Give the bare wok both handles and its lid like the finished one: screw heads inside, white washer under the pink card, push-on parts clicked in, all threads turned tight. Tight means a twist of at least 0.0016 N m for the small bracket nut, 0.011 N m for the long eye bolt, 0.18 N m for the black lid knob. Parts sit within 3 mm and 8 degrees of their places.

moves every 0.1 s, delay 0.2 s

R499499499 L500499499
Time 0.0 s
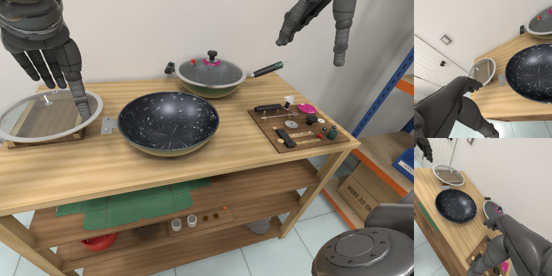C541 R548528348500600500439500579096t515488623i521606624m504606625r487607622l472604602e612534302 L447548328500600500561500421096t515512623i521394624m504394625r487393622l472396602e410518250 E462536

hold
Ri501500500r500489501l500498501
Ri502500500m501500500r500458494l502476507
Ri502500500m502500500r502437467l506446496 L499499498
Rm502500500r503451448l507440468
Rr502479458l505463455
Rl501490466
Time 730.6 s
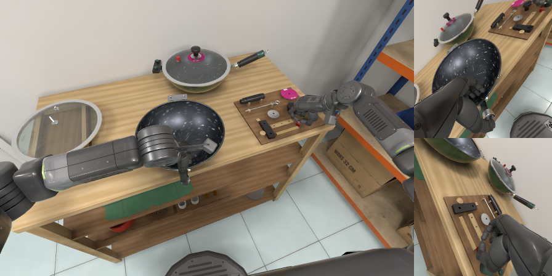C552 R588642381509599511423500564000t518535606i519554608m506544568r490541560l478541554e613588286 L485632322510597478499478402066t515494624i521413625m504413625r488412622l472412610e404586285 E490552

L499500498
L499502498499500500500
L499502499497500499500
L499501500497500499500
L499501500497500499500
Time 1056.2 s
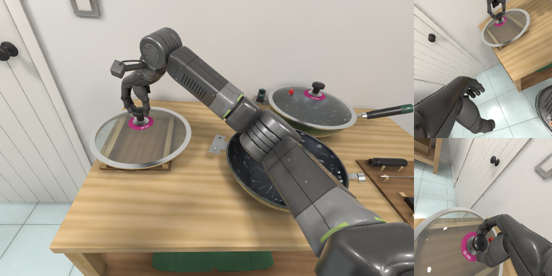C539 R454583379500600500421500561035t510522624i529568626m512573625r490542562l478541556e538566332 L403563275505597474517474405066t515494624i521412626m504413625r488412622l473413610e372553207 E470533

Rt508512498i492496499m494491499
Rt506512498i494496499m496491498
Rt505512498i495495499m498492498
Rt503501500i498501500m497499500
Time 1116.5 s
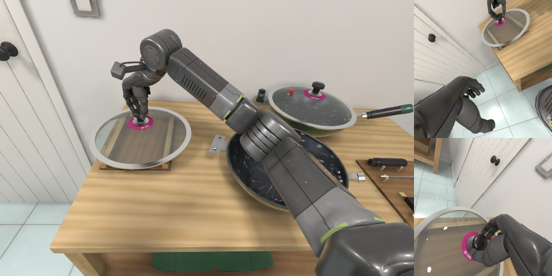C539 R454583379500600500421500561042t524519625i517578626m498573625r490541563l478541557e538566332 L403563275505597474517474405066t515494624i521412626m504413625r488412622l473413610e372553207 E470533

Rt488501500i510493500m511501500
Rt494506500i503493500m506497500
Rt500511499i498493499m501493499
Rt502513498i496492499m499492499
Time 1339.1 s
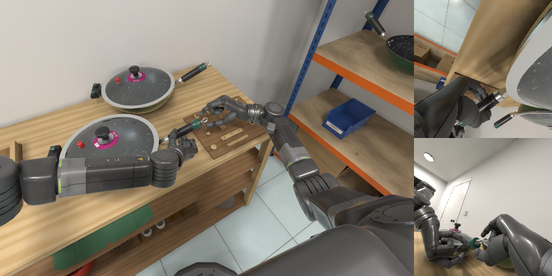C551 R499617365412545482452417528017t515525625i515569625m506543574r490540566l479539559e566615294 L475630357488502599454411497024t515473624i524434625m507435625r490457555l478458551e410572279 E478550

R499499499 L499498498
hold
hold
hold
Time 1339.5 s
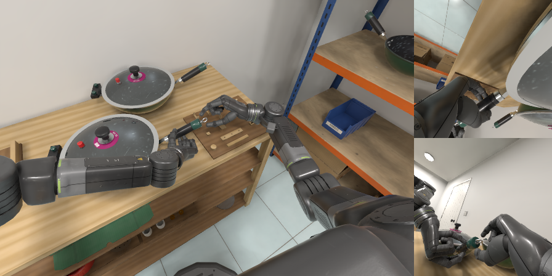C551 R499617365412545482452417528017t515525625i515569625m506543574r490540566l479539559e566615295 L475629357488502599454411497024t515473624i524434625m507435625r490457555l478458551e409572279 E478550

hold
R499498498t500506500i500496500
R499497497
Rt500505500i500496500
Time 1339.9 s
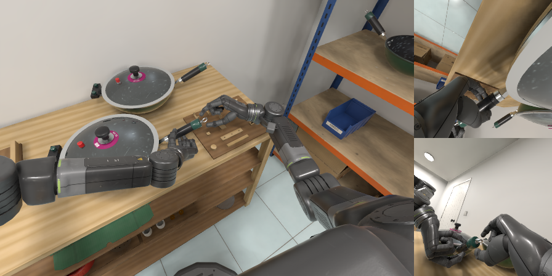C551 R499617365412545482452417529017t515525625i515569625m506543574r490540566l479539559e566615294 L475629357488502599454411496024t515473624i524434625m507435625r490457555l478458551e409572279 E478550

Rt500505500i500496500
Rt500505500i500496500
Rt500505500i501495500
Rt500505500i501495500
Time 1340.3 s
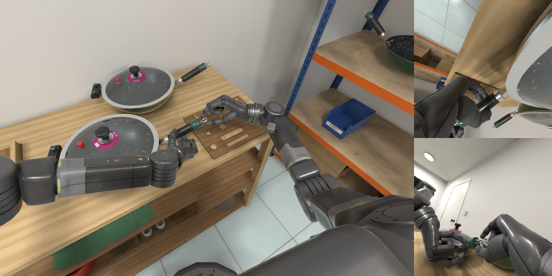C551 R499617364412545482452417529007t515532625i515564625m506543574r490540566l479539559e567615294 L475629357488502599454411496024t515473624i524434625m507435625r490457555l478458551e409572279 E478550

Rt500505500i501495500
Rt500505500i500495500
Rt500505500i500495500
Rt500504500i500495500
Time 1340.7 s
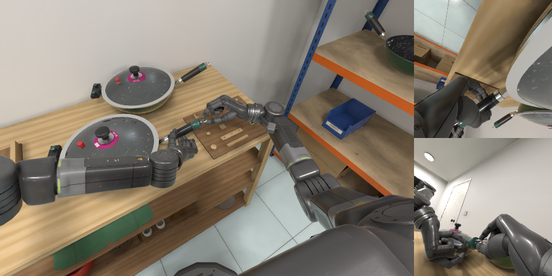C551 R499617364412545482452417529000t515538625i516558625m506543574r490540566l479539559e567615294 L475629357488502599454411496024t515473624i524434625m507435625r490457555l478458551e409572279 E478550

Ri501495500
Rt500504498i501496498
Rt501506498m500500497r500500497l500501498
Rt500505498l501500497
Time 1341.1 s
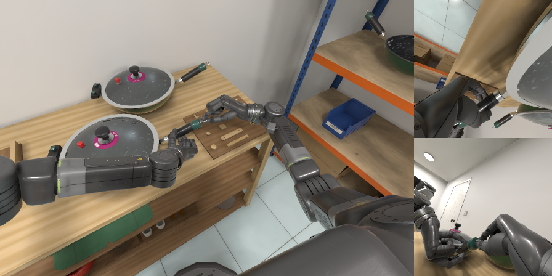C551 R499617364412545482452417529000t515541625i516554626m506543574r490540566l479539559e567615294 L475629357488502599454411496024t515473624i524434625m507435625r490457555l478458551e409572279 E478550

Rt500505499i500497500m500500497r500500497l501500497
Ri500496500m500500497r500501498l500500498
Rt501504499r500501498
hold
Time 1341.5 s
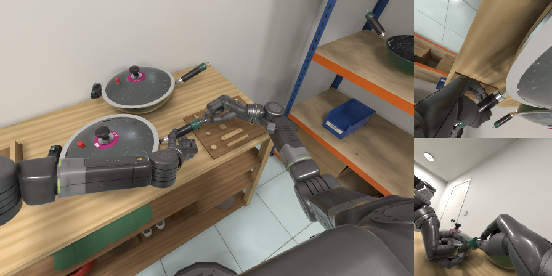C551 R499617364412545482452417529000t515544624i516553626m506543571r490540563l479539556e567615294 L475629357488502599454411496024t515473624i524434625m507435625r490457555l478458551e409572279 E478550

hold
R498499498
R498500498
R498500498
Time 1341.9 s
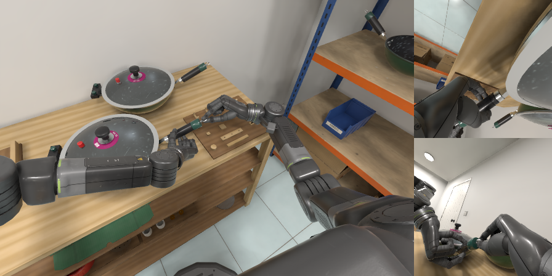C551 R499617364412545482452417529000t515543624i516553626m506543569r490541561l478540556e567615294 L475629357488502599454411497024t515473624i524434625m507435625r490457555l478458551e409572279 E478550

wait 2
Rt501506498i501495498m500500499r500500499l501501499
Rt501507498i501494498m500501498r500501498l501501498
Rt501508497i501493497m500500497r500501498
Rt501508497i501492497m500500497r500501497l500501498
Rt501509497m500500497
Rr499501498l500501498
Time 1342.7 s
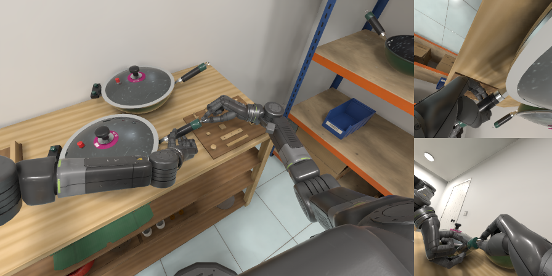C551 R499617364412545482452417529000t515544624i516552625m506544566r490542559l479541554e566615294 L475629357488502599454411496024t515473624i524434625m507435625r490457555l478458551e409572279 E478550

Rm500501498r499501498
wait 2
R499499499497501499500
R500500499481509495500
R500500498464518491500t501507498i501493498
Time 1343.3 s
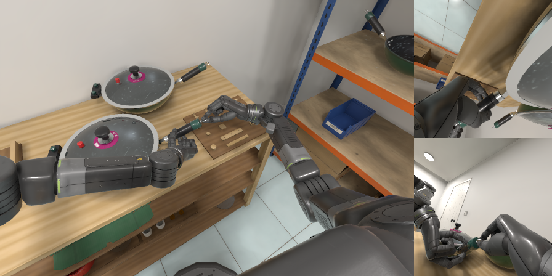C551 R499617364412545482452417529000t515544624i516552625m506545563r490543556l478542551e567615294 L475629357488502599454411496024t515473624i524434625m507435625r490457555l478458551e409572279 E478550

R500499498457523490500t501506498i501494498m500500501e543499474 L499498498
R499498498458523491500t501507497i501493497r500500501e560476491
R499499498463520492500t501508497i501492497e561460507
R499500499471516494500m500500499r500500499
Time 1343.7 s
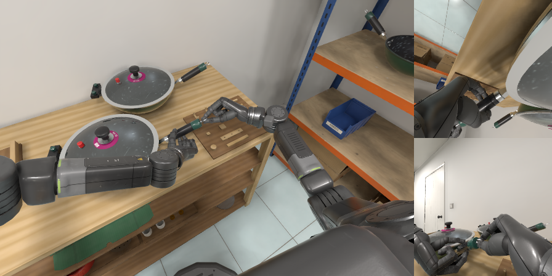C551 R499617364413546481455443568000t515544624i516553626m506545563r490543556l478542551e577616286 L475629357488502599454411497024t515473624i524434625m507435625r490457555l478458551e409572279 E478550

R499499499476513495500t501507498i501494498r500500499e531461517
R498499499477512495500t501504499i501497499m500499500
R499499498477512495500m500499502r500499502l500499502
R499498498476512495500m500499503r500499503
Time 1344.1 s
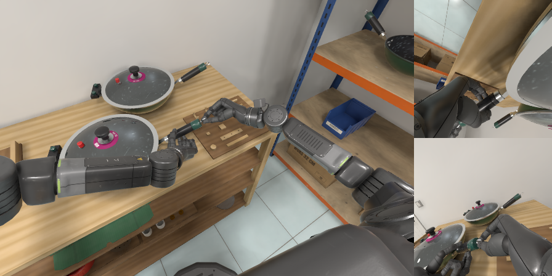C551 R499618364413546482472484595000t515544624i517552625m506545563r490543556l478542551e597600290 L475629357488502599454411497024t515473624i524434626m507434625r490457555l478458551e409572279 E478550

R499499498476512495500m500500503l501499502e503482512
R499499499477513495500r500500502l501499502
R499499499471516493500m500500502
R499499499461520491500
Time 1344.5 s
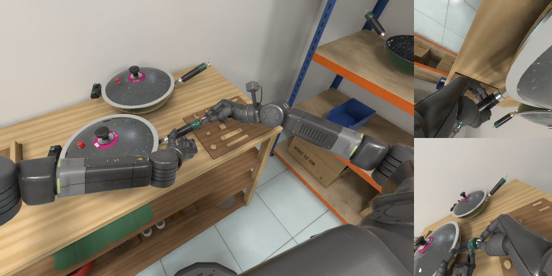C551 R499618364413545481488518598000t515543624i517552625m506544566r490542559l478541553e602588296 L475629357488502599454411497024t515473624i524434626m507434625r490457555l478458551e409572279 E478550

R498498499455523490500t500506498i500495498
R499498499453525489500t500507498m500500499r500500499l500501499
R499498498452525489500t501508497i501494498m500500498r500500498
R499498498451525489500t502509497i501494498m500500497r500501497l500501498e465493528
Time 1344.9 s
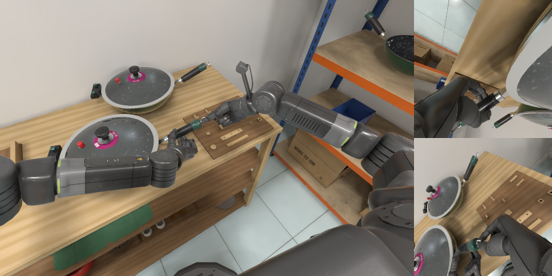C551 R499618364413545482517564575000t515543624i517552625m506544568r490542560l479540555e596587303 L475629357488502599454411497024t515473624i524434626m507434625r490457555l478458551e409572279 E478550

R499498498452524490500m500500497l500501498
R499498498452524490500m500501498r500501498
R498498498464518492500m500501498l500500499
R498497498482508496500
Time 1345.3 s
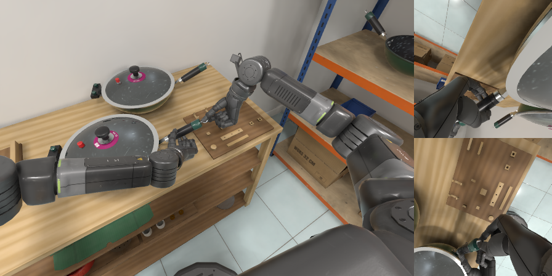C551 R499618364413545483545589508000t514543624i517551625m506544565r490543558l478541552e583584314 L475629357488503599454411497024t515473624i524434626m507434625r490457555l478458551e409572279 E478550

hold
Rt502508497i501495498r500500499
Rt501505498i500498499m500500501r500500501l501500501
Rt501504499m500499503r500499502l501499502
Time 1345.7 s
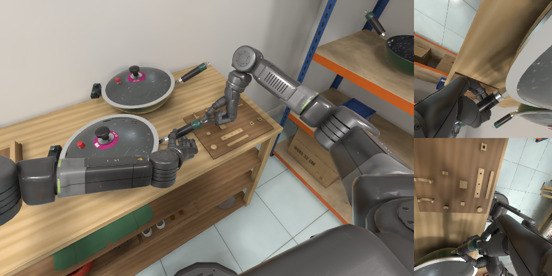C551 R499617364413546482549582472000t514543624i517551625m506545563r490543557l478541551e576583318 L475629357488502599454411497024t515473624i524434626m507434625r490457555l478458551e409572279 E478550

Rr500499503
Rm500499503l500499502
hold
hold
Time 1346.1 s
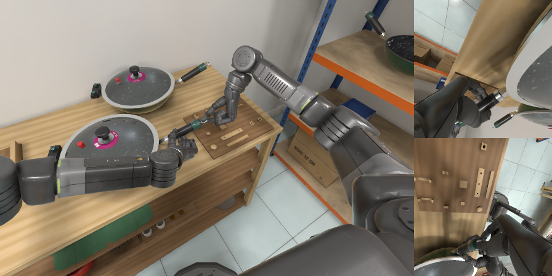C551 R499617364413545481549583472000t514543625i517552625m506544567r490542559l478540554e576583318 L475629357488502599454411497024t515473624i524434626m507434625r490457555l478458551e409572279 E478550

Rm500500501r500500501
hold
hold
R501499499500501500500
R502498499
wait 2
Rt502506498i501496499l501500500
